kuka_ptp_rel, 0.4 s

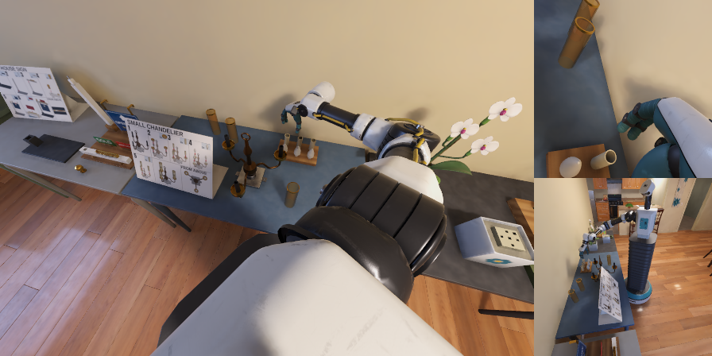R joints -8 68 89 62 -45 10, 426 -582 961, 0 0 -100, 99 -13 0, 68, tips 15 5 124, 24 88 126, 6 88 125, -10 40 66, -21 39 60. Torso joints 443. Base. Head -44 57. Camera 40 -55 1532, 39 -37 -84, -70 -72 0

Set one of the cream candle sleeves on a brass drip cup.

PTP_REL {A1 -0.27, A2 -0.14, A3 -0.11, A4 -0.13, A5 0.76, A6 -0.03}
GRIP(68.6)
SET_torso({t1 -31.1})
